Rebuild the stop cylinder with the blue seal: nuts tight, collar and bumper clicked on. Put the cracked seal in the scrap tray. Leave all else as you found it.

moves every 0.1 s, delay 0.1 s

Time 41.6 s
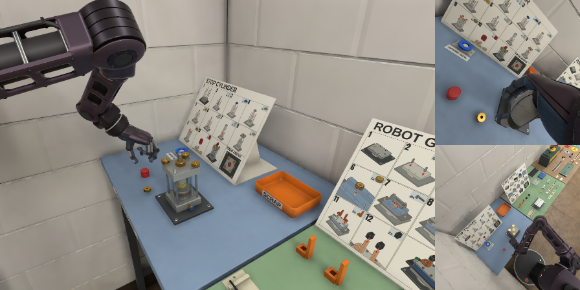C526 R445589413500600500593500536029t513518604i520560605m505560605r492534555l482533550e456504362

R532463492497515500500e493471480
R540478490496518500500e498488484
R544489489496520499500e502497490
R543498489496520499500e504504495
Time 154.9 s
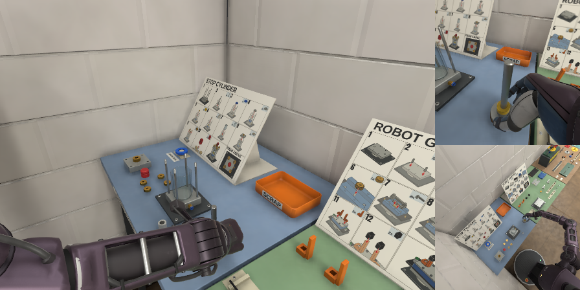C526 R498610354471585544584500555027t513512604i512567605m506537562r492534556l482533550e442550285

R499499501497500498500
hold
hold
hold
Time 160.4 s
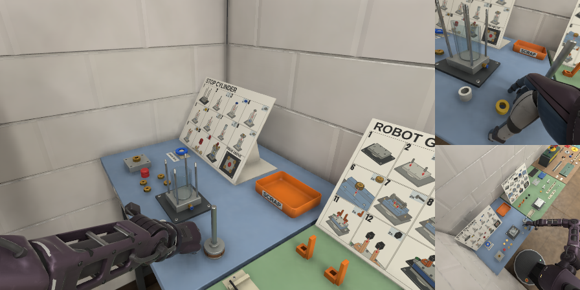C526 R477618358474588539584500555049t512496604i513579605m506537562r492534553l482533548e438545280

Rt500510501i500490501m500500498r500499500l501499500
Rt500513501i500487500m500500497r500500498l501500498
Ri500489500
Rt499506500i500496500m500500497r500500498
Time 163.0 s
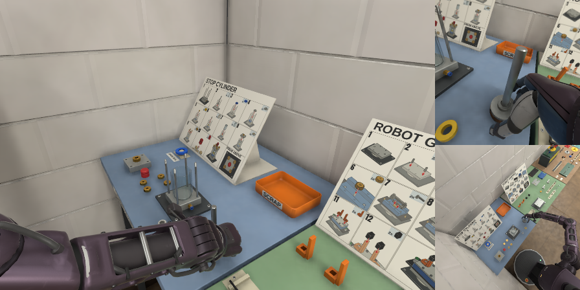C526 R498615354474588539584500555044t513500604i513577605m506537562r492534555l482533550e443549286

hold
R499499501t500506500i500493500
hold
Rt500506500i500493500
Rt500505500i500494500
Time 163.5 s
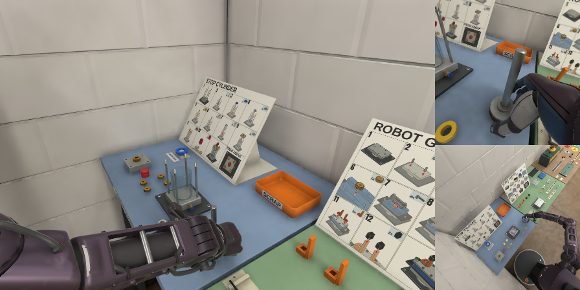C526 R498615354474588539584500555037t513504604i513572605m506537562r492534555l482533550e443549286

Rt500504500i500494500
Rt500504500i500495500
Rt500504500i500495500
Rt500502500i500498500
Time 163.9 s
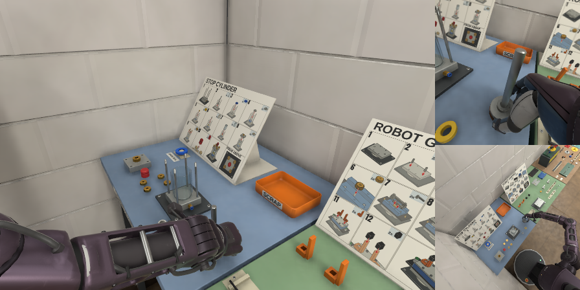C526 R498615354474588539584500555029t513509604i513566605m506537562r492534555l482533550e443549286

Rt500507500i500494500m500500499r500500499
Rt501511499i501489499m500500497r500500497l500500498
R499497501t501512499i501488498l501500498
R499492501t500514499i501487498m500500497
R499491501i501487498m500500497r500500498l501501498
R499494501r500500498l500500498
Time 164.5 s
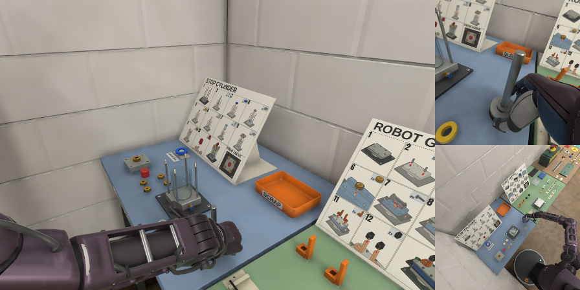C526 R498614354474588539584500555028t513510604i513565605m506537559r492534553l482533548e443548286

Rt501513498m500500497r500500498l500500498
hold
Rm500500498r500500498l500500498
R499497501m500500498r500500498
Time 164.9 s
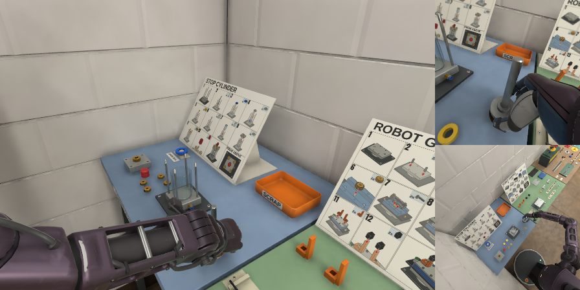C526 R498612354474588539584500555028t512511604i512565605m506537556r492534551l482534546e443547285

R499487501
R499475501
R499463500m500501499r500501499l500501499
R499456501
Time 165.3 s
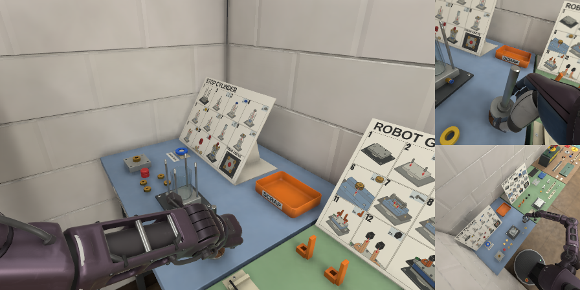C526 R498608354474588539584500555028t512511604i512565605m506537554r492533549l482534544e443545284

R499452501
R497453502
R490457503r499501499l500501499
R480463506
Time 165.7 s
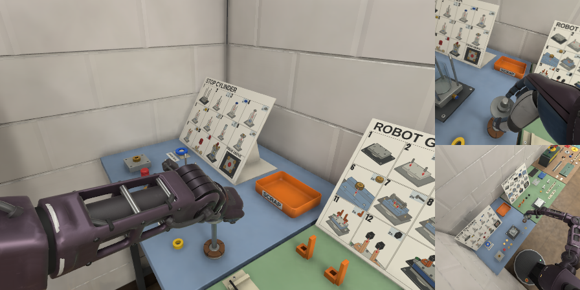C526 R498590354474588539584500555028t512511604i512565605m506538553r492534548l482535543e441537280

R464478510
R452495512
R454519512
R467538509
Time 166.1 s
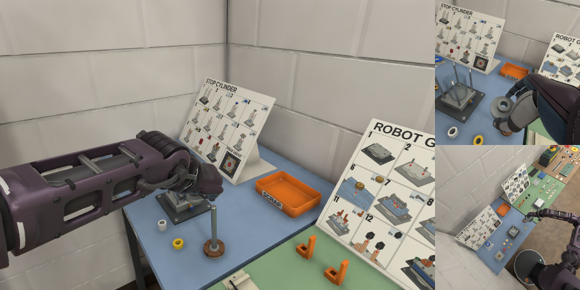C526 R486581357475589539584500555028t512511604i512565605m506538553r491535547l482535543e437531275

R483553505
R494557503
R499556501
R499551501
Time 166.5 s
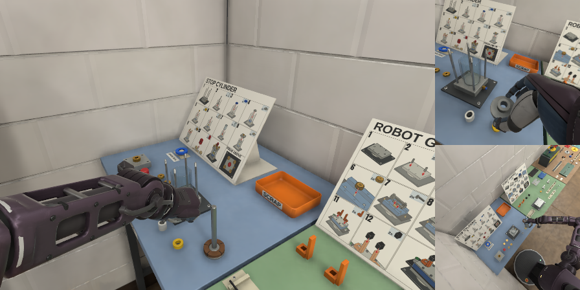C526 R477599359474588539584500555028t512511604i512565605m506538553r491535547l482535543e437535276

R499539500
R499525500
R499511500
hold
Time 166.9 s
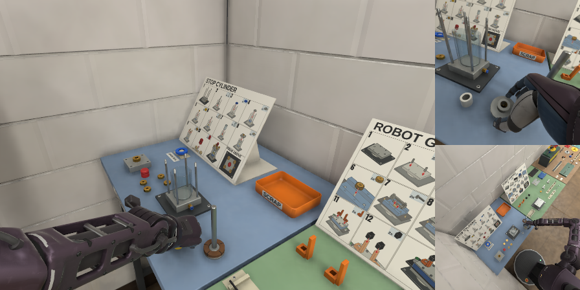C526 R477615359474588539584500555028t512511604i512565605m506538553r491535547l482535543e439544280

hold
Rt500510499i501490499r500501500
R500500501t500503500i500497500
Rt500499500i500501500r500499500
Rt500497500i500503500r500499500
Rt500495500i500505500
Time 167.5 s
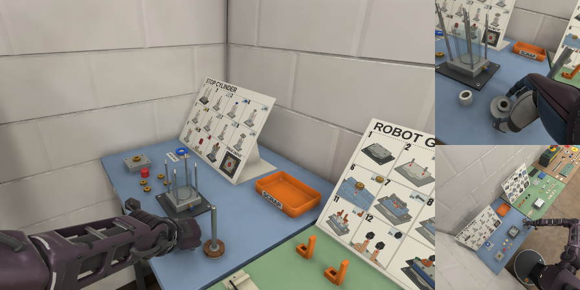C526 R477616359474588539584500555030t513509604i512567605m506538553r491535547l482535543e439544280

R499500501t500489500i500512500m500499504r500500503l500499503
Rt500492500i500510500m500498506r500499503
Rt500496500i500506500m500498506r500499506l501498505
Rm500500505l500499502
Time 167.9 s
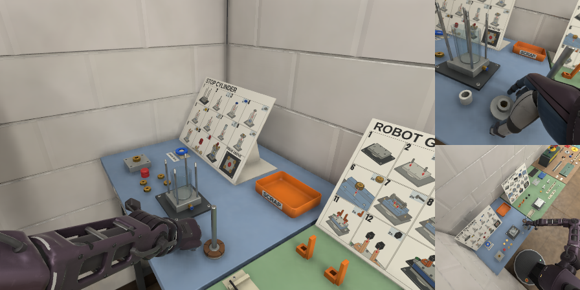C526 R477616359474588539584500555044t512500604i512577606m506536557r491534550l481534545e439544280

Rm500500504l501498503
R499498500r500500502
R496489498r500500502l501499502
R494479492
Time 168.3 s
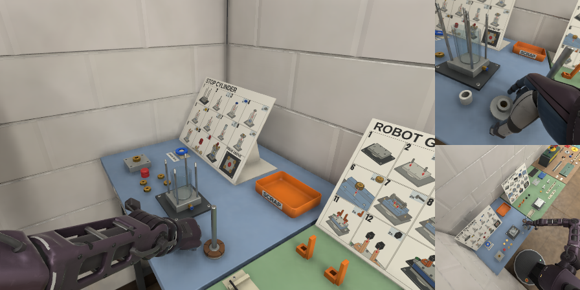C526 R477616359474588539584500555043t513501604i512578606m506536562r492534554l482532548e439544280

R502478478
R514483464l500501501
R527491458
R536496463
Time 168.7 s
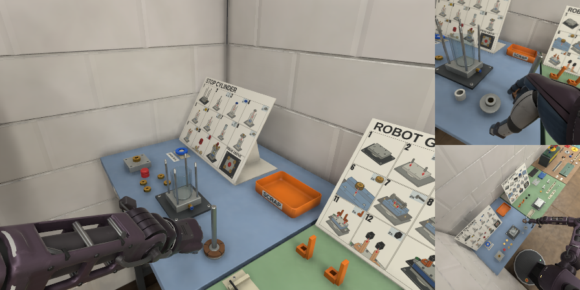C526 R480608348474588539584500555043t513501604i512578606m506536562r492534555l482533550e436536275

R543498486
R546500512
R535508527
R519518530499500499500
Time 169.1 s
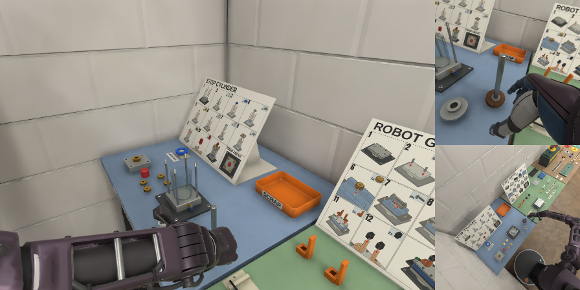C526 R497608345474588540584500555043t513501604i512578606m506536562r492534555l482533550e439540279

R502523526
R494521519e507510512
R493513510e504504506
hold
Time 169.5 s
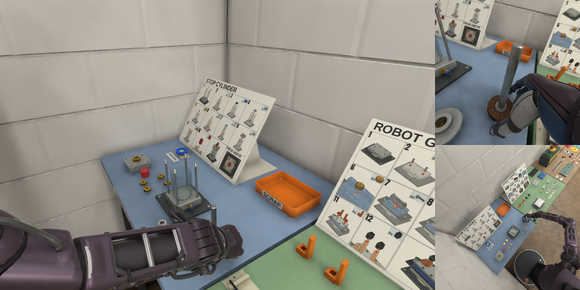C526 R498616354474588539583500555043t513501604i512578606m506536562r492534555l482533550e443548286

R498501502
hold
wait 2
Rt500504500i500497500
Rt500505500
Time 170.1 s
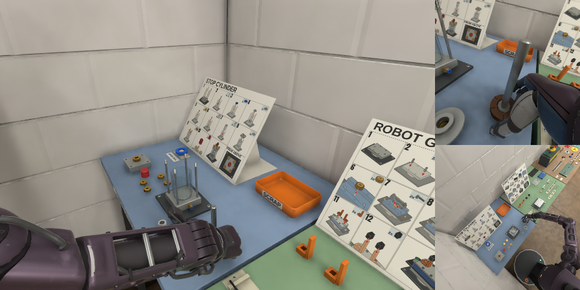C526 R498617354475589539584500555043t513501604i512578606m506536562r492534555l482533550e444549287

Ri500497500
Rt500504500i500497500
Rt500504500i500497500
Ri500497500
Rt500503500i500497500
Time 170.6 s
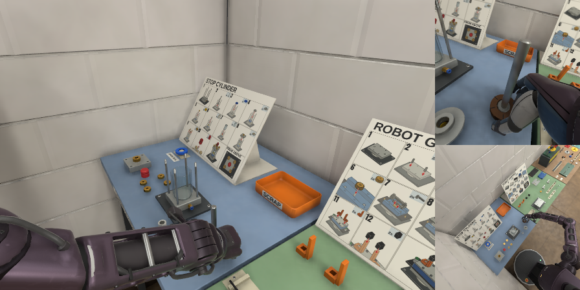C526 R498617354475589539584500555035t512507604i512573606m506536562r492534555l482533550e444548287

Rt500503500i500497500
Rt500504500i500496500
Rt500504500i500496500
Rt500499500i500496500
Rt500501500i500498500
Rt501507499i501494499m500500499r500500499l500500499
Rt501513499i501490499m500500497r500500497l500500498
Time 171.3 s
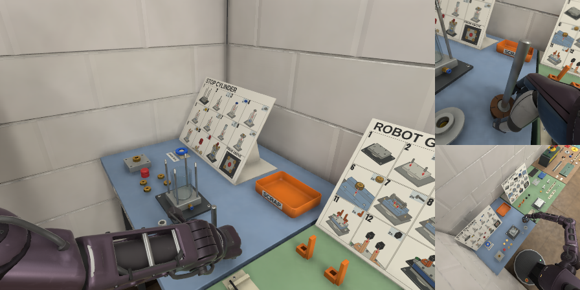C526 R498617354475589539584500555029t512510604i512568606m506536562r492534555l482533550e444548287

R499498501t501513499i501489499
R499492500t501514498i501487498m500500497l501500498
R499483500m500500497r500500498l501501498
R499471500r500500498
R499461501m500500497r500500498l500500498
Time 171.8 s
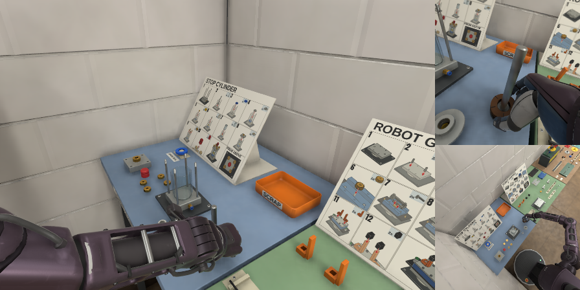C526 R498614354475589539584500555027t513512604i512567605m506536558r492534552l482533547e444547286

R499454501
R499450501m500500497r500500498l500500498
R499449501
R499450501
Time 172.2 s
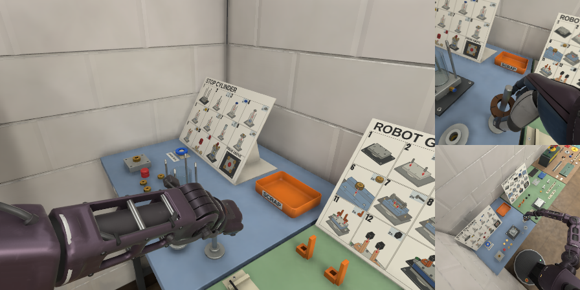C526 R498597354475589539584500555027t513512604i512567605m506536555r492533550l482533545e442539282

R499456501m500501499r500501498l500501498
R499466501
R499480501
hold
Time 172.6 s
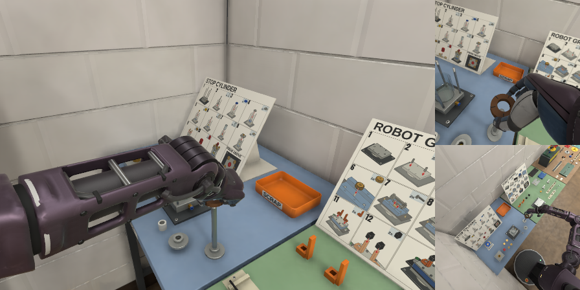C526 R498580354475589539584500555027t513512604i512567605m506537553r492534548l482535543e441533279

Rt500513498m500501499r500501500
hold
hold
hold
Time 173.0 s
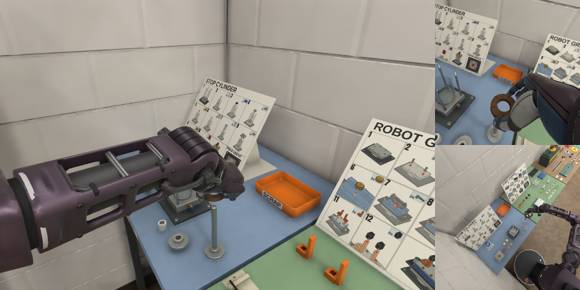C526 R498578354475589539584500555028t512512604i512567605m506538553r492535547l482535543e441533279

hold
hold
R499500502
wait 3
B502498500
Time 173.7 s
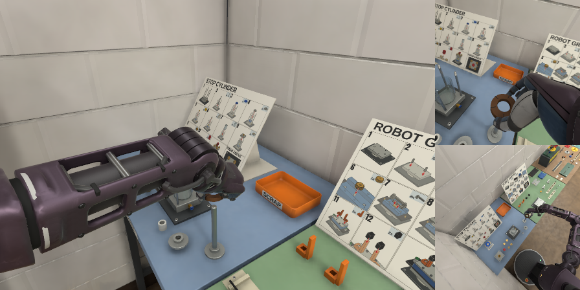C526 R498578354475589539584500555028t512512604i512567605m506538552r492535547l482535543e441533279

B511491500
B523481500
B535472500
B542466500
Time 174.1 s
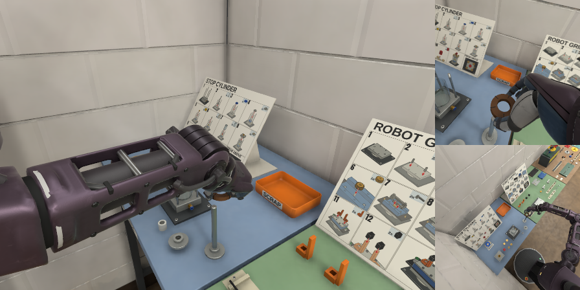C526 R504578353475589539584499555028t512512604i512567605m506538552r492535547l482535543e446533278

B545463501
B543464501
B537470500
B526479500
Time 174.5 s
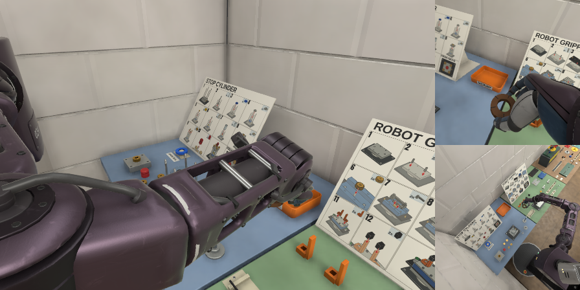C526 R529579350474588539583500555028t512512604i512567605m506538552r492535547l482535543e469533275

B514489500
hold
hold
hold
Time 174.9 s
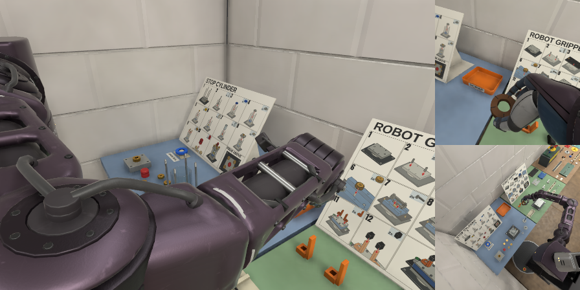C526 R535578350474589539583500555028t512512604i512567605m506538552r492535547l482535543e478533274

hold
R502501500
hold
hold
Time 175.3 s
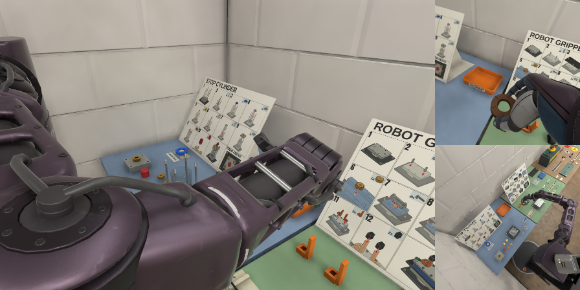C526 R535579349474589539583500555028t512512604i512567605m506538552r492535547l482535543e478533274

R502499513498498498500
R506499527496496496500
R512499544493493494500
R515499555492491493500
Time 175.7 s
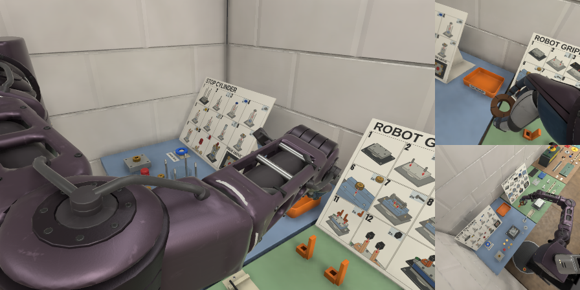C526 R537578356476591535581499558028t512512604i512567605m506538552r492535547l482535543e481535277

R516499562491490492500
R515499562490490491500
R515501562490490491500
R515505560491490491500
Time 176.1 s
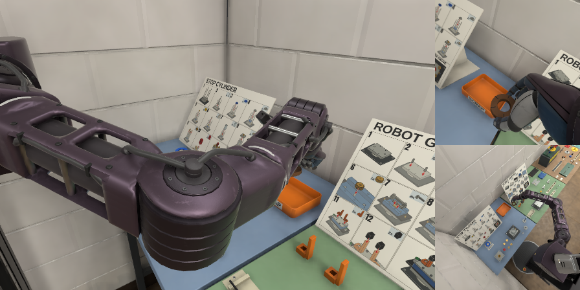C526 R543578379482596520572499569028t512512604i512567605m506538552r492535547l482535543e493540297

R514517556492491492500
R512529550493492492500e509507556
R509542538494494494500
R506548526496496495500t502513499r499501499
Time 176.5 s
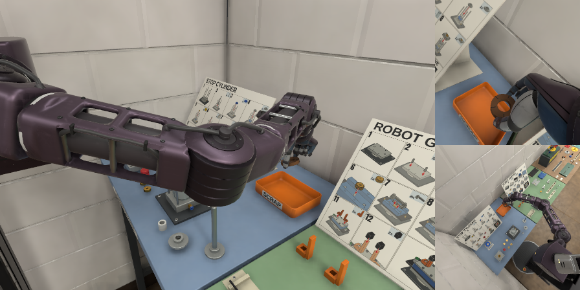C526 R549587400490599508563500578028t512512604i512567605m506538552r492535547l482535543e499543322

R502546513498498497500
R500536505499499498500
R500520500
hold
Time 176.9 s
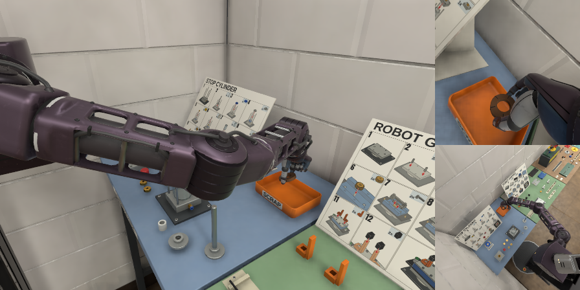C526 R550603405493600505561501579028t513512605i512567605m506538552r491536547l482535543e498550333

hold
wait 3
R498499500
hold
hold
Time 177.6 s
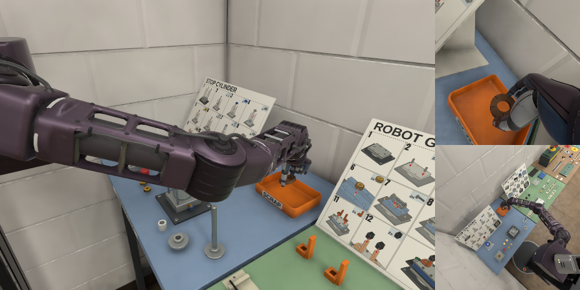C526 R550604405493600505561500579028t513512605i512567605m506538552r491536547l482535543e497551333

Rt500513498
R499499500
hold
hold
R500507499
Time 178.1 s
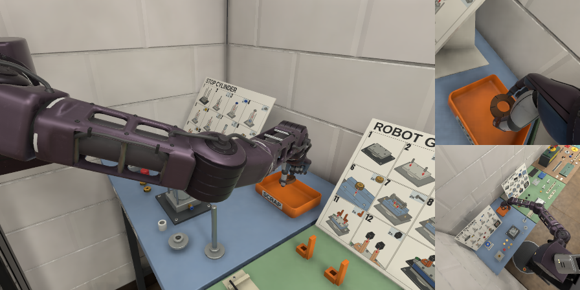C526 R550604405493600505561500579028t513512605i512567605m506538552r491536547l482535543e497551333

R501516499
R500525499
R499526500
R498523500
